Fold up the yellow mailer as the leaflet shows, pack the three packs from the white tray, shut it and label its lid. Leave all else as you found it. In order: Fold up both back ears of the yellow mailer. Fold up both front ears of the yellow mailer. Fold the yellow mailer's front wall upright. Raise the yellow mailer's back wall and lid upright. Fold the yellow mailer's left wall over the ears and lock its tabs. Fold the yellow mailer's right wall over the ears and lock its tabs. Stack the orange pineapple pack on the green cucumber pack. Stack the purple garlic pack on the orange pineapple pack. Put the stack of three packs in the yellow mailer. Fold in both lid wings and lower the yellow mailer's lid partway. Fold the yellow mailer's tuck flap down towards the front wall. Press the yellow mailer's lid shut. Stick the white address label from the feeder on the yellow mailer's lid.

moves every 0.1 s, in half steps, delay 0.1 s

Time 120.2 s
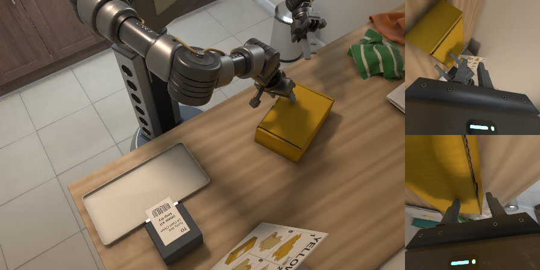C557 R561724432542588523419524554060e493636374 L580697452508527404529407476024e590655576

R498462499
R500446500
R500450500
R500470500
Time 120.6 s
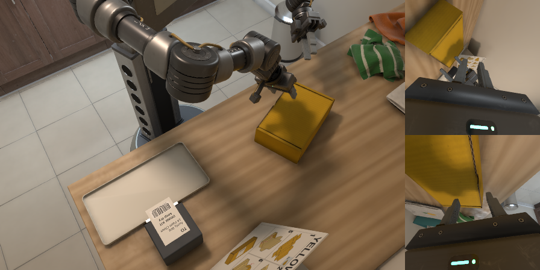C557 R560715431542588523419524554060e492630374 L580697452508527404529407476024e590655575

R502488501
R500500500499500502500
hold
hold
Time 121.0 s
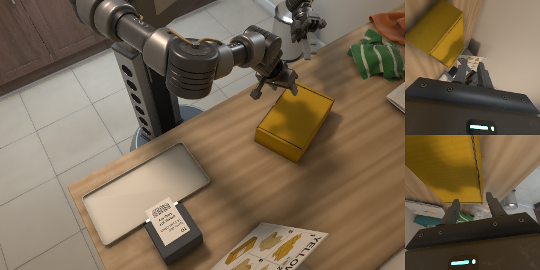C557 R560714431541588523419524554060e492628374 L580697451508527404529407476024e590655575

hold
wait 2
R499500497
hold
hold
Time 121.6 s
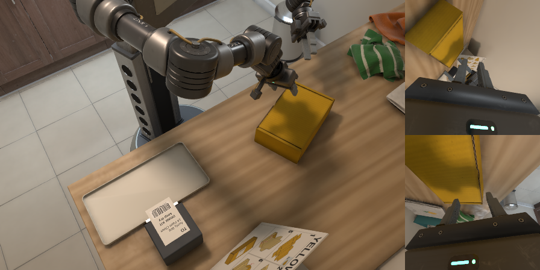C557 R560714431541588523419524554060e492628374 L580697451508527404529407476024e590655575

hold
R466498470494504493474 L495504468520498516489
R432498441488508485500e441488446 L491510437539496532500e540438404
R416496422485508482500 L489510419549494535500
R415496419485508484500 L489510419552492532500
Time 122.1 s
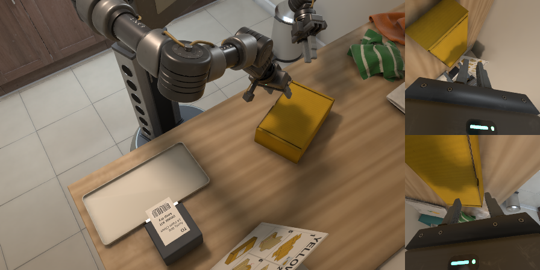C557 R554714426546587517422530555047e486627368 L579698446505540409539415465013e594650566

R416498426485508484500 L491508426552488532500
R421498432483508483500e417510448 L493508433551484530500
R421496432482508485500e409510453 L495508434552482528500
R420496428484508486500e391522453 L493508431554480527500
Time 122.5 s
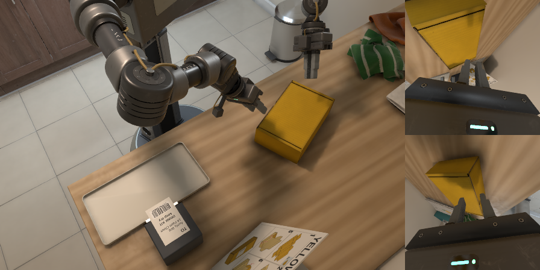C557 R534713408559581503431548554034e463628354 L577701427497574433562448441013e596629527

R417498424485508484500e371534456 L490508430555478525500
R418496427485508484500e353546465 L487506431552478519500
R427496437486508486500e351554477 L488504440548480516500e416464347
R439496447486508486500e356554491 L493502450543482512500e405474360
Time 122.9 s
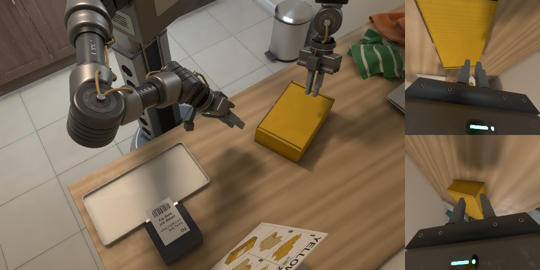C557 R517712392567573490441561552034e434637346 L575702413491593464577484439013e583620494

R438498449488508487500e347556505 L498502461535484509500e403494376
R432494441486508486500e330552522 L498498476518490504500e436500431
R423494433484508486500e326542538
R418492429483508483500e344518547
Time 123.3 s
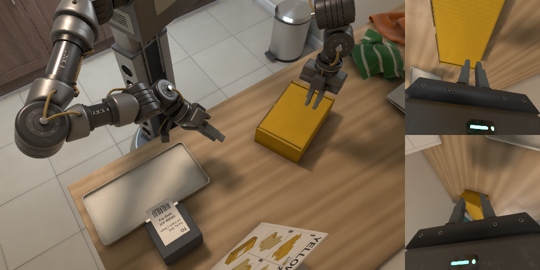C557 R502712380573565479450571549034e400647350 L574702405488598483583500445013e569619478

R418490427481508482500
R419490425481510482500
R420492423481510482500
R418494423481510482500
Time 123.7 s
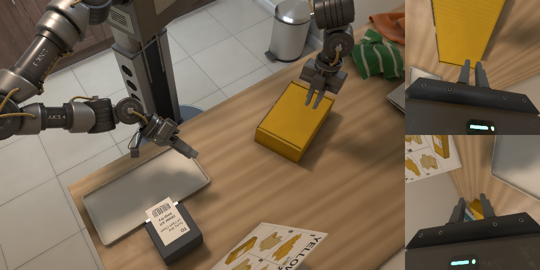C557 R484710365577554466461582542034e377644359 L574702406488598482583500445013e569619478

R418492427483508483500
R417492431483508483500
R417492431483510483500
R418494429482510485500
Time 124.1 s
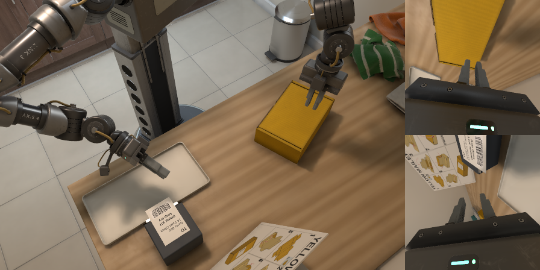C557 R466708349580539455474591533034e368637365 L574702406488598482583500445013e569619478

R427494437483510487500
R456498464490506492500
R487500489
hold
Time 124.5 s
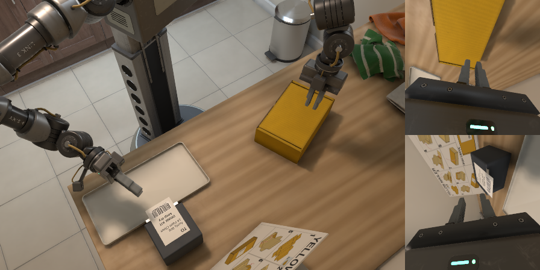C557 R454708339581529448482595525034e367636366 L574702406488598482583500445013e570619478

hold
hold
hold
hold
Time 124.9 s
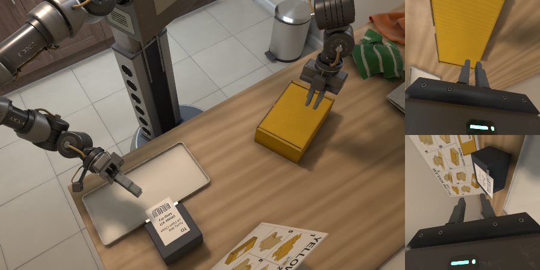C557 R454707339580529448482595525034e367636366 L574702406488598482583500445013e569619478

R502500501
hold
hold
hold
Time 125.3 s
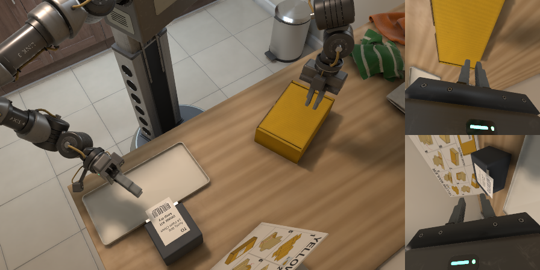C557 R454708339580529448483595525034e367636365 L574702406488598482583500445013e569619478

R507524503
R518550504
R524562505
R525560501
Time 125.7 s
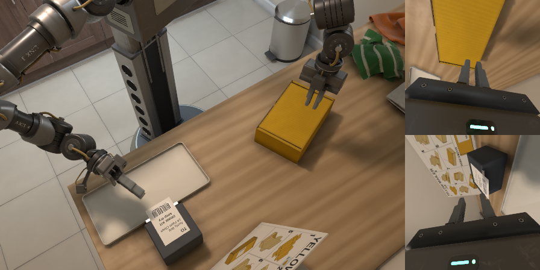C557 R457714340581528448483595525034e372644363 L574702406488598482583500445013e569619478

R531546492e540544483
R538530484500502500500 L499498502
R537516482
R525512486
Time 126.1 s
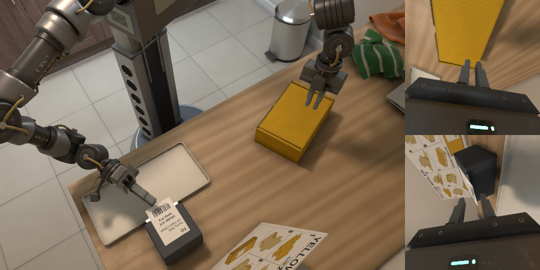C557 R463723338580528448483595525034e379651360 L574702406488598482583500445013e570619478

R512504492
hold
R500498500
hold
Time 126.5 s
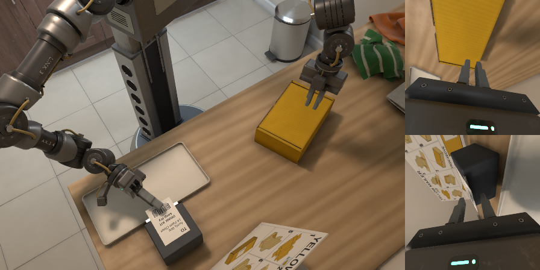C557 R466724336580529447483595525034e381653359 L574702406488598482583500445013e570619478

R500500500500500500496
hold
R500500500500500500496
R499498502500500500496
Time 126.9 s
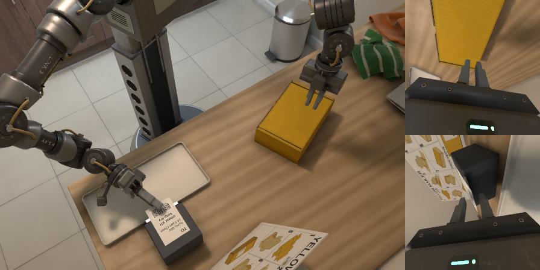C557 R466724335580529447483595525030e381653359 L574702406488598482583500445013e570619478

hold
R500500500500500500496
hold
R500500500500500500496
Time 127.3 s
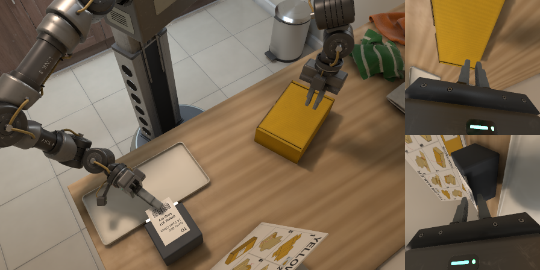C557 R466724336580529447483595525022e381653359 L574702406488598482583500445013e570619478

hold
R499498502500500500496
hold
R500500500500500500496
